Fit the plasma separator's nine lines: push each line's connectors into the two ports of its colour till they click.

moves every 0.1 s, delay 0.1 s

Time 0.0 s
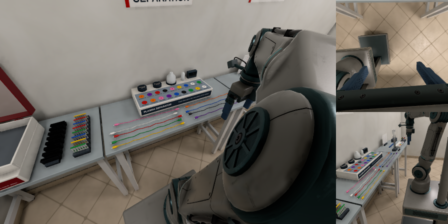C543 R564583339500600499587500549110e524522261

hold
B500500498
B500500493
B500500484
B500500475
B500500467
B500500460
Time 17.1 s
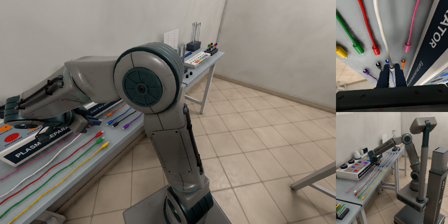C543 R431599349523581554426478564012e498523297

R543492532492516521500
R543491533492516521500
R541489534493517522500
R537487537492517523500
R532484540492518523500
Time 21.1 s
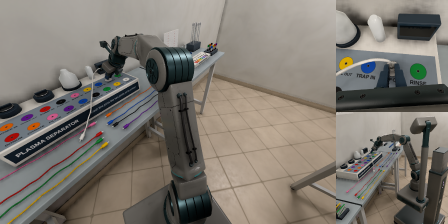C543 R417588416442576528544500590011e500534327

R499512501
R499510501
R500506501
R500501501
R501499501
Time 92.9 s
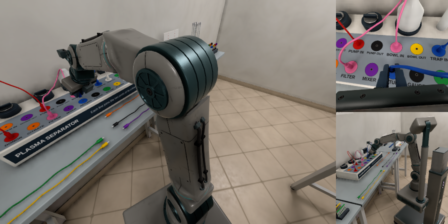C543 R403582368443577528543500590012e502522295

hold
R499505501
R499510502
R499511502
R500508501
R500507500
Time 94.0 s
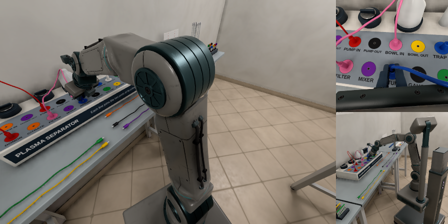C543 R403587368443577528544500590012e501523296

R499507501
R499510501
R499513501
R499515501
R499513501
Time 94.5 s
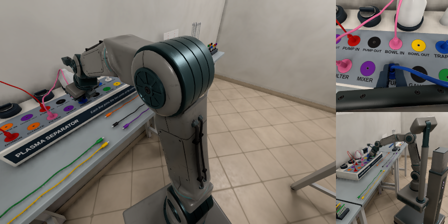C543 R402588369442576529544499590012e501523297

R499511501
R500507501
R500502500
R500500500
R500499500
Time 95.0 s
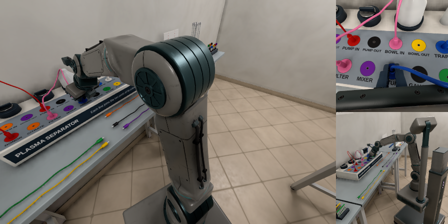C543 R403588368443577528544500590012e501523296

hold
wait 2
R500500500
R500501500500500500510
R500502500500500500509
hold
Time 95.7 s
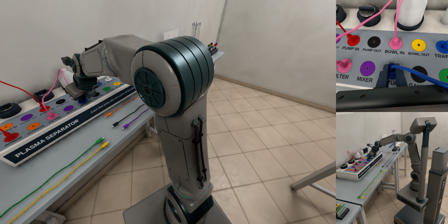C543 R403589368443577528544500590021e501523296

hold
R503498499500499499500
R517490492501496495500
R532481485503493490500
R541478478504490485500
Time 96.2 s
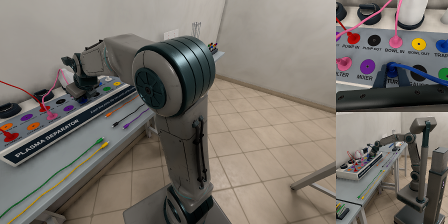C543 R407586366446580526540497591021e504521292

R541483475505488481500
R535491472506485477500
R529498471506484475500
R523505472506483474500
R520508472506483474500
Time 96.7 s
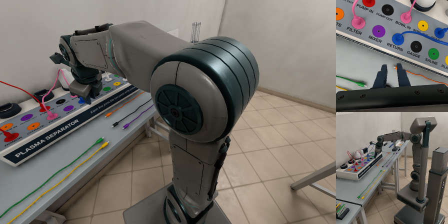C543 R426581352475593525509477597021e510520283

R518509472506483474500
R516509473506484474500
R513509475506484474500
R510509475506483475500
R507510476506483475500
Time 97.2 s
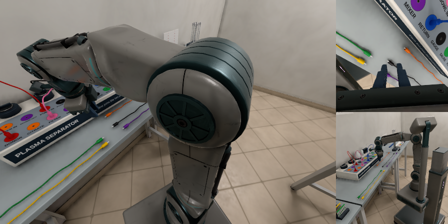C543 R433585340506595532473471592021e507520283

R504510477506483475500
R498511479506484475500
R494512481506484475500
R490515483506484475500
R490519486506484475500
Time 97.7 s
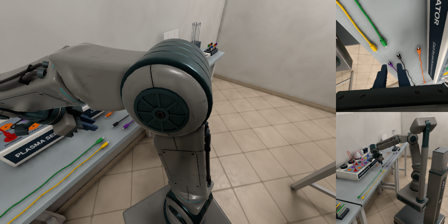C543 R432590329534581547437483576021e495523289

R493526491506485477500
R497531496505487481500
R500522499502492489500
hold
R501500500500500500500
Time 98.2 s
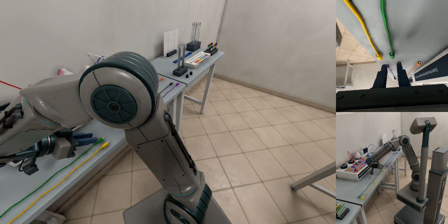C543 R430601326546564561420500560021e483527294

hold
R500502501
R502508505500501500500
R504516508501502500500
R504518508
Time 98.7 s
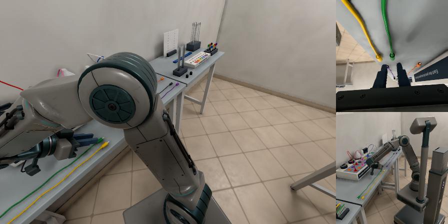C543 R430603327547564561420500561021e481528295

R503515505500501500500
R502512502
R501509501
R500505500
hold
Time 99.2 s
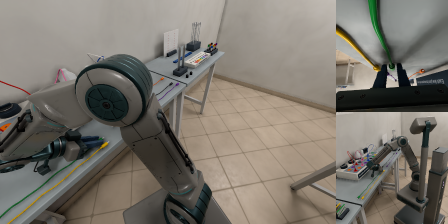C543 R431609329547563561421500562021e479529297

hold
R500503500
R500501500499500501479
hold
hold
hold
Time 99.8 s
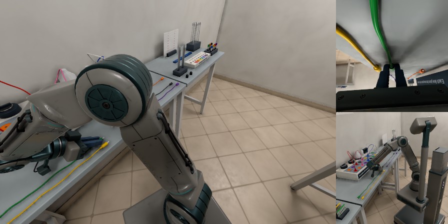C543 R431609328547564561421500561012e480529297

R500499502500501502500
R503486505498506509500
R508473510496512518500
R518473521494516524500
R526484533494516526500
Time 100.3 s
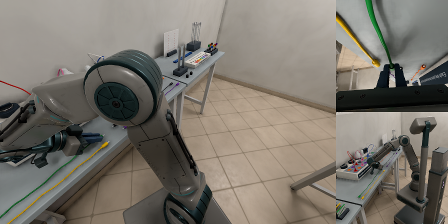C543 R435602333541576551432488572011e491524293

R530492540494516525500
R531493541494516525500
R530493542494517526500
R529492542494517526500
R524490542495517526500
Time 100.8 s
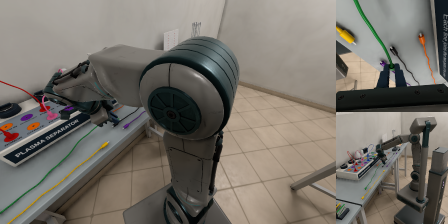C543 R450598353514593533466473590011e510520282

R518488541495517526500
R511485540494517526500
R502481539494517526500
R488478536494517526500
R476474533494517526500
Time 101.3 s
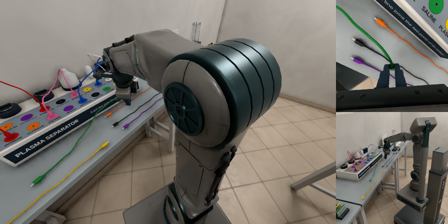C543 R454590373478594525507476597011e512520284

R465473530494516526500
R458474528494515525500
R456481525495513522500
R456491523496511518500
R457502521497509514500
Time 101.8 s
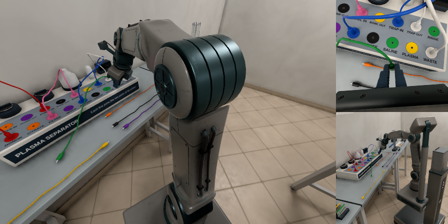C543 R436579386451583525536493593011e507522296

R461509518498507510500
R476509510499504506500
R491504503
hold
R500500500
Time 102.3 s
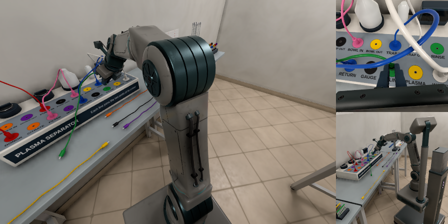C543 R423582392443577528544500590011e503524302

hold
hold
R500505499
R499509499
R499510500
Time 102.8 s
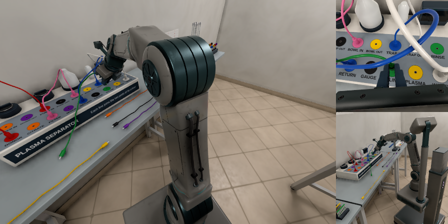C543 R423583392443577528544500590011e503524302

R500508500
R500507500
R500506500
R500505500
hold
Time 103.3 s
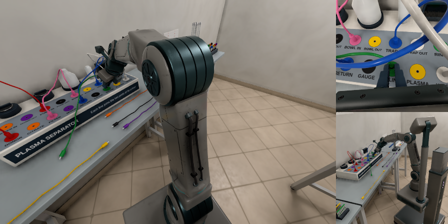C543 R423586392443577528544500590011e503524303

hold
hold
R499507500
R499510501
R499514501
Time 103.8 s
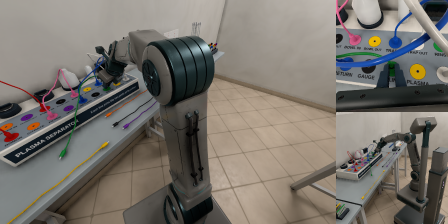C543 R423587392442577528544500590011e503524303

R499516501
hold
hold
R499506501
R500501500
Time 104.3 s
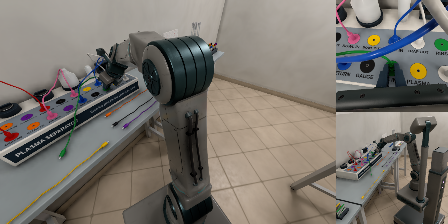C543 R423588392442576529544500590011e503524303

R500499500
R500498500
hold
hold
R500500500
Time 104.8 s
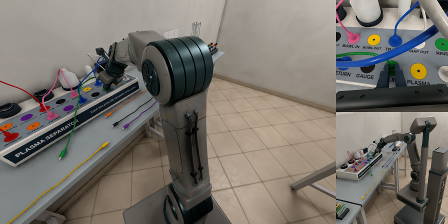C543 R423588392443578528544500590011e503524303

R500501500500500500510
R500502500
hold
hold
R503498499499501500512
R518490492495504499500
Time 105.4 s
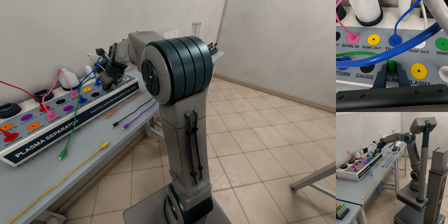C543 R423589392443578528544500590033e503524303

R533480483490509497500
R539477472485513496500
R534481464481516495500
R521491456478518494500
R507500450476520493500
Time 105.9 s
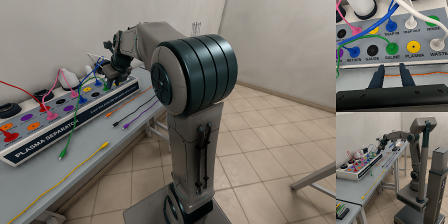C543 R438580380453586520562516577033e509521291

R496507447475520492500
R491509446475520492500
R488510447475521493500
R484510448475521493500
R480509451475521493500
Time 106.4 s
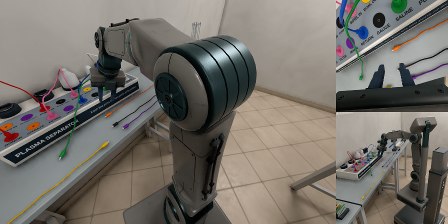C543 R434584351467594493588533534033e509521287

R477509453475521493500
R472508456475521494500
R469507458475521494500
R464508461475521493500
R462508463475521493500
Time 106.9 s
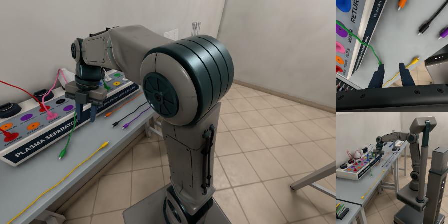C543 R421588330470590467596528490033e502522293

R462510466475521494500
R466514469476520494500
R476524478478519494500
R487530488482516495500
R496522497489510498500
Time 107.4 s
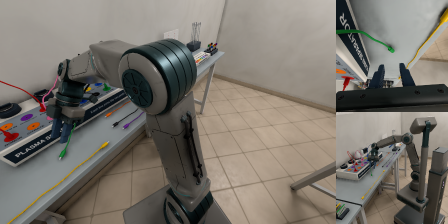C543 R405596315464575444587504450033e494525301

R499509500
R500501501499501500500
hold
hold
R500498500508493502491
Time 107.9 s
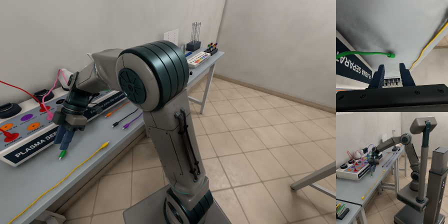C543 R404600315462571441583499445033e493526302

R499497500516487503500
R497495500520484504500
R497496501520484504500
R498497502520483504500
R498498501520483504500
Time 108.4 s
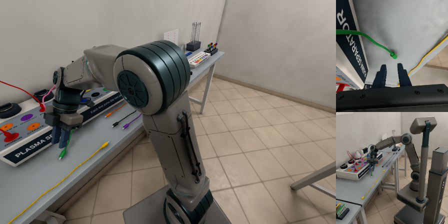C543 R403599316469584455593517468024e494524298

R499501502520484504500
R499505503519485503500
R500504502512490502500
hold
hold
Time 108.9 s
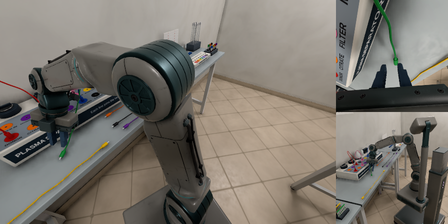C543 R403600317473593474596527497024e495523295

hold
R500512496501501500500
R500522492503501500500
R500524491
R500519494
